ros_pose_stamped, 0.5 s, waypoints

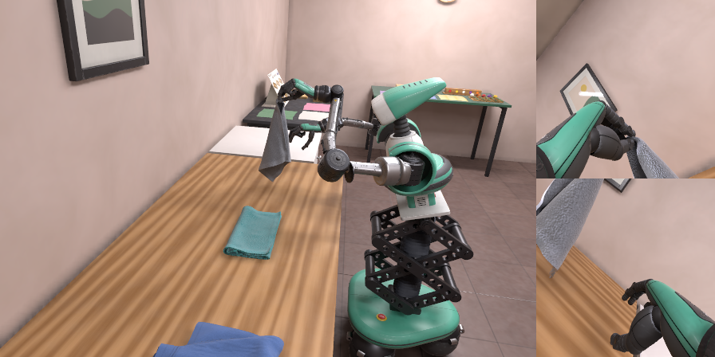R 563 -209 946, 49 13 -86, 83 22 51, 60, tips 15 9 124, 24 84 125, 6 84 125, -10 40 66, -21 39 60. L 609 68 1224, 82 6 -57, -56 -4 -83, 0, tips 14 -36 125, 24 -49 125, 2 -47 125, -10 -43 56, -22 -42 51. Base. Camera 340 1655 1540, 18 -90 -39, -98 -21 3
right_pose: {position: {x: 0.5634, y: -0.2091, z: 0.9457}, orientation: {x: 0.590, y: 0.763, z: 0.208, w: 0.162}}
right_gripper: {position: 0.0600}
right_thumb: {thumb_x: 0.0151, thumb_y: 0.0093, thumb_z: 0.1242}
right_index: {index_x: 0.0237, index_y: 0.0843, index_z: 0.1250}
right_middle: {middle_x: 0.0061, middle_y: 0.0844, middle_z: 0.1251}
right_ring: {ring_x: -0.0100, ring_y: 0.0399, ring_z: 0.0660}
right_little: {little_x: -0.0210, little_y: 0.0388, little_z: 0.0598}
left_pose: {position: {x: 0.6089, y: 0.0683, z: 1.2243}, orientation: {x: -0.649, y: 0.602, z: -0.316, w: 0.343}}
left_gripper: {position: 0.0000}
left_thumb: {thumb_x: 0.0143, thumb_y: -0.0363, thumb_z: 0.1251}
left_index: {index_x: 0.0244, index_y: -0.0491, index_z: 0.1252}
left_middle: {middle_x: 0.0022, middle_y: -0.0475, middle_z: 0.1250}
left_ring: {ring_x: -0.0100, ring_y: -0.0433, ring_z: 0.0559}
left_little: {little_x: -0.0219, little_y: -0.0421, little_z: 0.0511}
base: {forward: 0.0000, left: 0.0000, turn_left: 0.000}

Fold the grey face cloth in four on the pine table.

right_pose: {position: {x: 0.5630, y: -0.2090, z: 0.9451}, orientation: {x: 0.589, y: 0.763, z: 0.210, w: 0.163}}
right_gripper: {position: 0.0599}
right_thumb: {thumb_x: 0.0151, thumb_y: 0.0092, thumb_z: 0.1242}
right_index: {index_x: 0.0237, index_y: 0.0844, index_z: 0.1250}
right_middle: {middle_x: 0.0061, middle_y: 0.0846, middle_z: 0.1251}
right_ring: {ring_x: -0.0101, ring_y: 0.0401, ring_z: 0.0650}
right_little: {little_x: -0.0207, little_y: 0.0387, little_z: 0.0599}
left_pose: {position: {x: 0.6081, y: 0.0683, z: 1.2240}, orientation: {x: -0.647, y: 0.603, z: -0.317, w: 0.342}}
left_thumb: {thumb_x: 0.0176, thumb_y: -0.0604, thumb_z: 0.1154}
left_index: {index_x: 0.0210, index_y: -0.0399, index_z: 0.1212}
left_middle: {middle_x: 0.0047, middle_y: -0.0386, middle_z: 0.1197}
left_ring: {ring_x: -0.0098, ring_y: -0.0436, ring_z: 0.0554}
left_little: {little_x: -0.0213, little_y: -0.0413, little_z: 0.0520}
base: {forward: -0.0001, left: 0.0002, turn_left: 0.000}
